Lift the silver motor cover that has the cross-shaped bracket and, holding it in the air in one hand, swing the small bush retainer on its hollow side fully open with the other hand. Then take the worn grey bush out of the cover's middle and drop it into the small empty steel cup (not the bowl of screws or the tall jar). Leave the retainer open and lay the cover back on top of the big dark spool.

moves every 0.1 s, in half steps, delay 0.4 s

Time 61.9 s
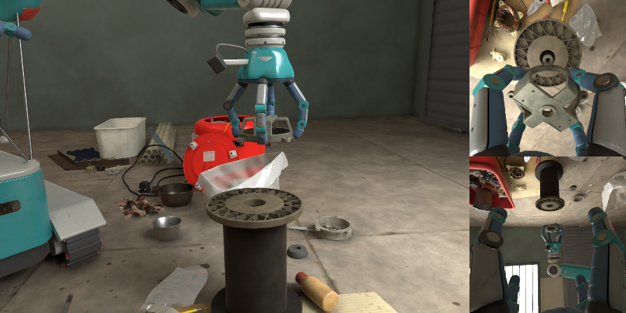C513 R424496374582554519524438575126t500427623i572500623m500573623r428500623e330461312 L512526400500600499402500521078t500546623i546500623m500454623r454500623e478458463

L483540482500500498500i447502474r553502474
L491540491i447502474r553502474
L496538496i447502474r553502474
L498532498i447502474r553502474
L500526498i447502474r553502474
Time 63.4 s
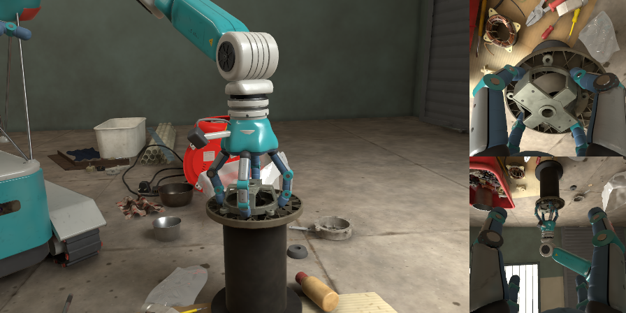C513 R424496374582554519523438575126t500427623i572500623m500573623r428500623e330461312 L505550392501600500402501521078t500546623i546500623m500454623r454500623e465460441

L498498502i447502474r553502474
L500496502t500480496i469502493m500531493r531502493
Lt500499500i500500501m500500501r501500500
Lt500501500i501500500m500499500r499500500
Lt500502500i502500500m500498500r498500500
Lt500503500i503500500m500497500r497500500
Lt500507500i507500500m500493500r493500500
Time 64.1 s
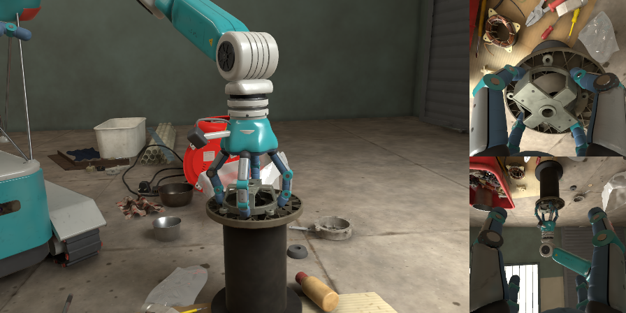C513 R424496374582554519524438575126t500427623i572500623m500573623r428500623e330461312 L505550392501600500402501521078t500546623i546500623m500454623r454500623e466461441

Lt500512500i512500500m500488500r488500500
Lt500509500i509500500m500491500r490500500
Lr494500500
hold
hold
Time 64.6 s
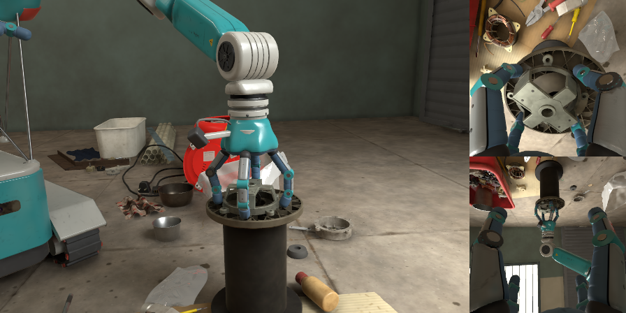C513 R424496374582554519524438575126t500427623i572500623m500573623r428500623e330461312 L505550392501600500402501521092t500553623i553500624m500448623r448500623e466461442

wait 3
L498492500
L500482500
L500464502e515510535
L500444502
L493434507t500506501i507500500m500493500r494500500
L484432519t500510501i513500500m500487500r487500500
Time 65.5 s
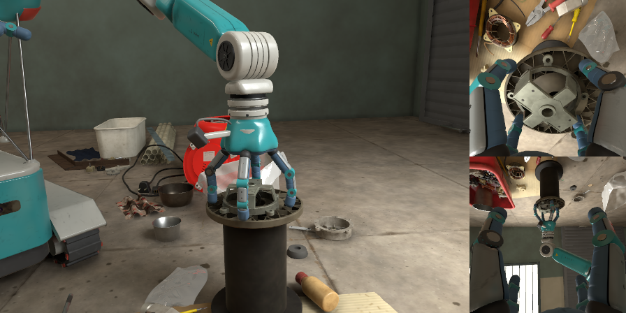C513 R424496374582554519524438575126t500427623i572500623m500573623r428500623e330461312 L505549392501600499402501521106t500560623i560500624m500441623r440500623e466461442

L467442535
L447454550t500507500
L437464559e500520590
L436470561e495518584
L445476551e494512568
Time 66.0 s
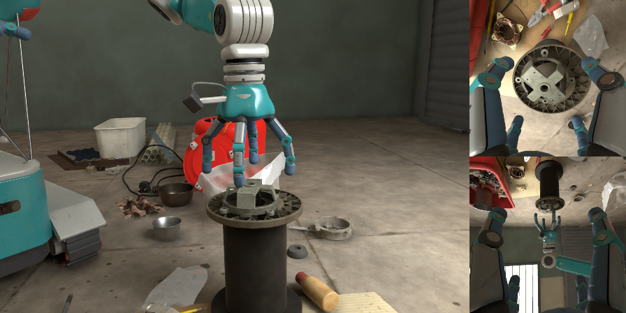C513 R424496374582554519523438575126t500427623i572500623m500573623r428500623e330461312 L503536393501600500402501521118t500566624i566500624m500434624r434500623e472462456

L461482537
L476488520500500500500
hold
hold
hold
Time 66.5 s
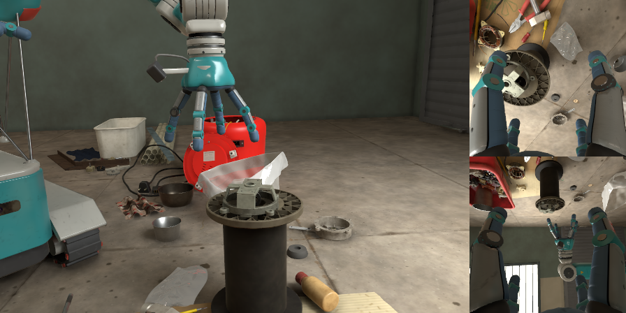C513 R424496374582554519524438575126t500427623i572500623m500573623r428500623e330461312 L488527408501600499402501521126t500573623i573500623m500428623r427500623e473466479

hold
hold
hold
hold
hold
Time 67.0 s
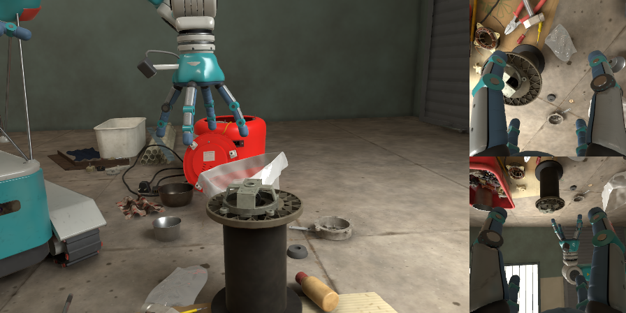C513 R424496374582554519524438575126t500427623i572500623m500573623r428500623e330461312 L485526411501600499402501520126t500573624i573500623m500428623r427500623e473467482

hold
hold
hold
hold
hold
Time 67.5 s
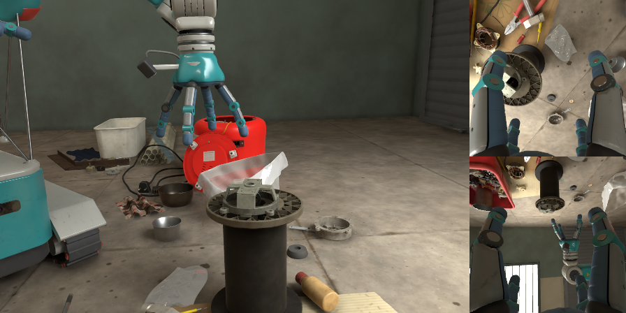C513 R424496374582554519524438575126t500427623i572500623m500573623r428500623e330461312 L485526411500600499402501521126t500573624i573500623m500428623r427500623e473467482

done
